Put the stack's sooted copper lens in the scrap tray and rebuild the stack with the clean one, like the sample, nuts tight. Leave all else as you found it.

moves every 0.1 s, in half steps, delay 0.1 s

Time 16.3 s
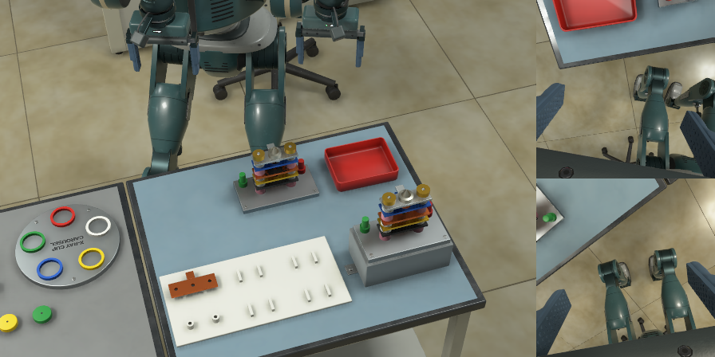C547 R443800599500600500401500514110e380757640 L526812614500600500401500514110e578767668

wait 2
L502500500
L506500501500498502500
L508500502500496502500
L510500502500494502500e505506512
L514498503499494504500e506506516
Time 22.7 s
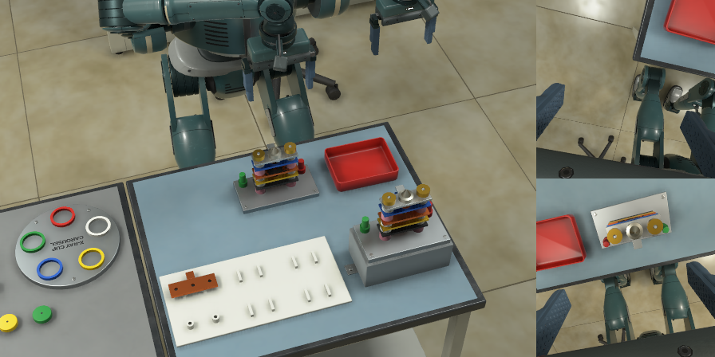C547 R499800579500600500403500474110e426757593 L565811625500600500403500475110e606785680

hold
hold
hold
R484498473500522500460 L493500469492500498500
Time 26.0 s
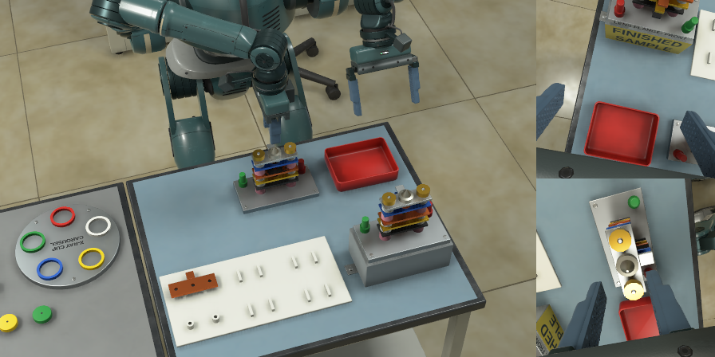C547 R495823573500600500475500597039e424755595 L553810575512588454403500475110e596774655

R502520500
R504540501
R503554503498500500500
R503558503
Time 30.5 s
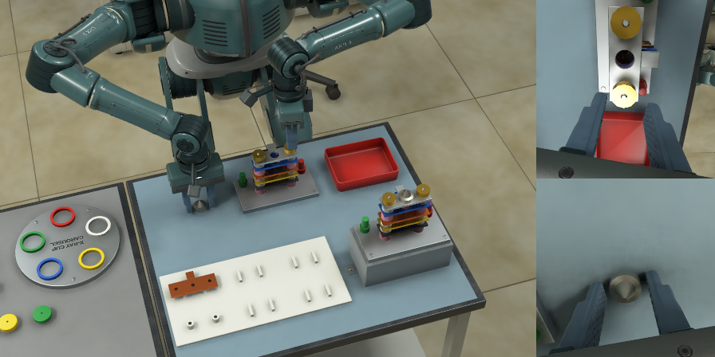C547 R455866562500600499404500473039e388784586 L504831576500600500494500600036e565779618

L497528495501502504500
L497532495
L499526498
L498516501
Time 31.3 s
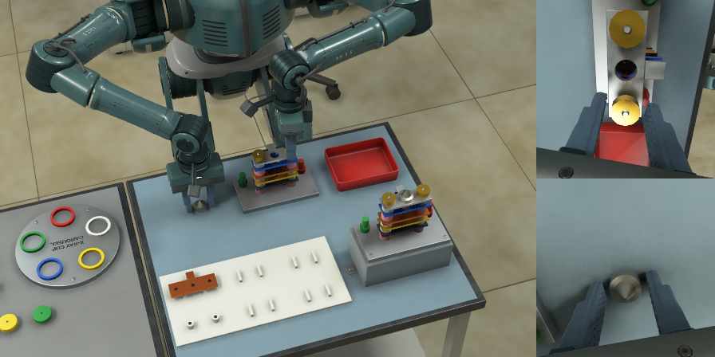C547 R455866562500600499404500473039e388784586 L503837575498600501495499600036e566783617

hold
hold
hold
hold
L500500500500454500500
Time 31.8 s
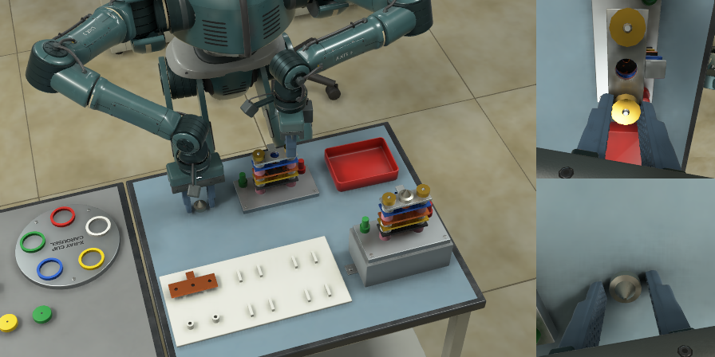C547 R455866562500600499404500473039e388784586 L504837575498600501495499600024e566783617

L498500500500408500490e495480505
L500500500500384498500
L500500500500384498500
L500500500500384500500e494478507
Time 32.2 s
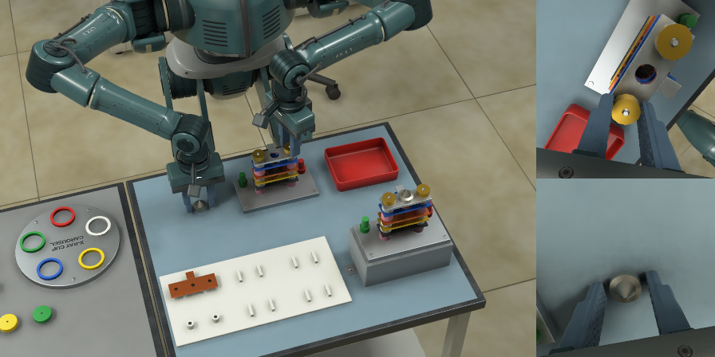C547 R455866562500600499404500473039e388784586 L504837575499600500436499577024e566780618

L500500498500386500500
L500500498500384500500
L500500498500390500510e490476506
L500500498500432500506
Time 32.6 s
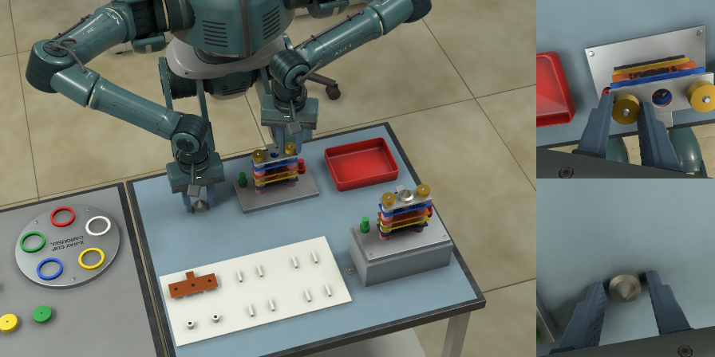C547 R455866562500600499404500473039e388784586 L503837575498600500400498505024e564776619

L500500498500472500500
hold
R500496500
R500470500 L508500494
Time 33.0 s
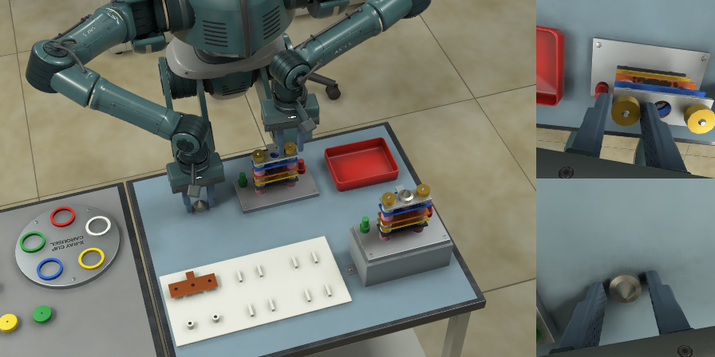C547 R455866562500600499404500473039e388784586 L503837575498600500401498484030e564773620

R500438500 L514500485
R500410502 L509500471
R497400503500502500497e488458522 L499500465
R494422509500510500500e488462522 L488500489
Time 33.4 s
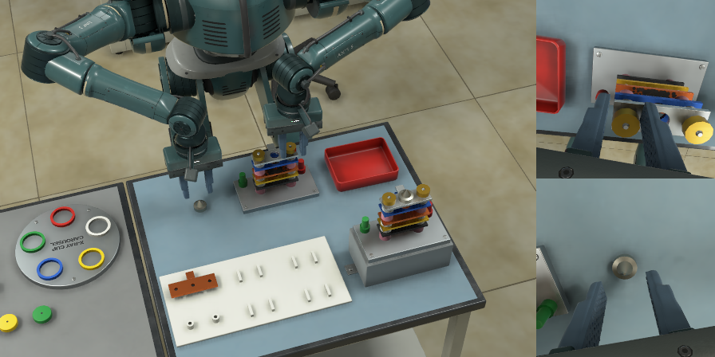C547 R455851563501600499404500473039e386780589 L505837571498600500401498484030e563774619

R488450515500518500500 L480500524
R484470521500528500500 L481498551
R484480521500536500500 L486498563
R482488522500540500500 L498498547
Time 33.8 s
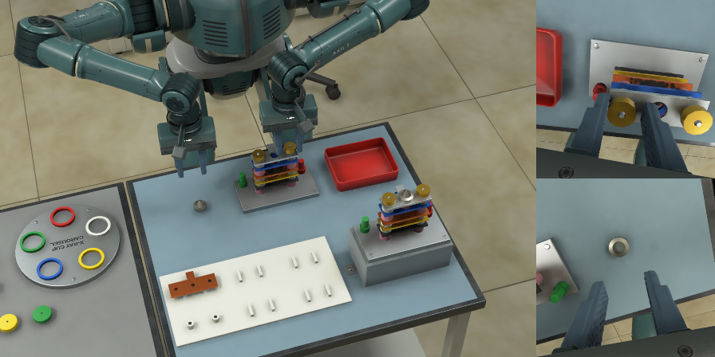C547 R453841566501600499401500488036e383774593 L502837576499600500401499484031e563774619

R482490524502540500500 L516498518
R482490524502538500500 L524500477
R482490524500538500500 L517502449e485506488
R481492518500538500500e481490520 L508502436
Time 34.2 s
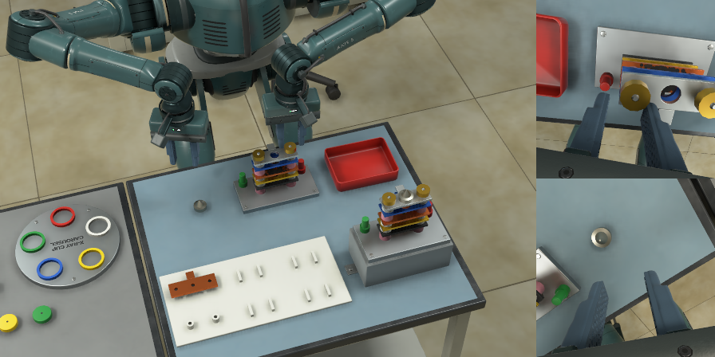C547 R448839571500600499402500517036e379773596 L504837578497600500401497485032e566774621

R484492513500538500500e485490517 L503502447
R486490507500540500500e486492515 L489500487
R485488502500540500500 L480498524
R486488497502538500500 L481498551
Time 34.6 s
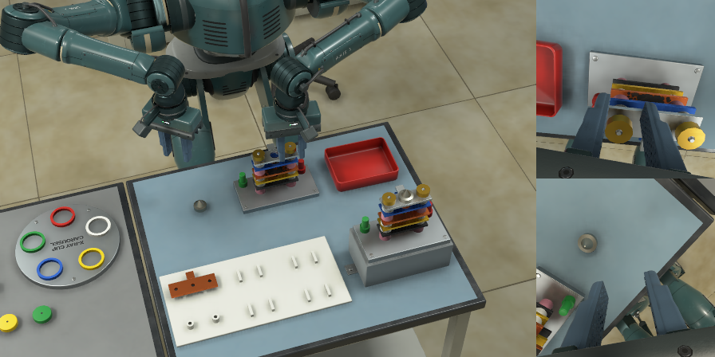C547 R445837573500600499411501545036e375771600 L503837571498600501401498484030e561774618

R490488491502538500500 L486500563
R490490489500540500500 L498500549
R491492487498540500500 L516498518
R496494484500538500500 L525500475
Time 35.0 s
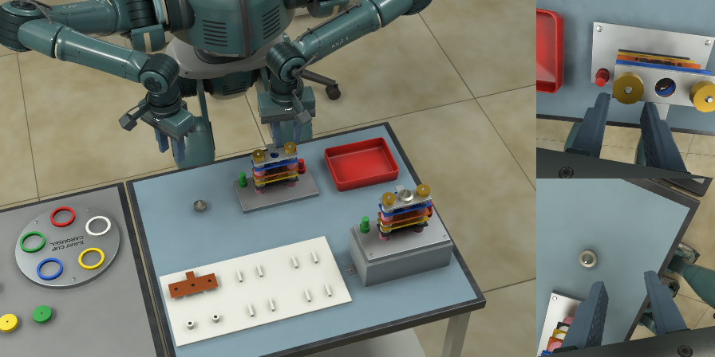C547 R443834572500600499427501568036e374771602 L502837581498600500401498484030e565772621

R496492483500538500500e503490503 L516500446
R495492480500538500500e504494501 L508502436
R497492479500538500500e499508496 L503502449
R498492477500538500500 L489500487
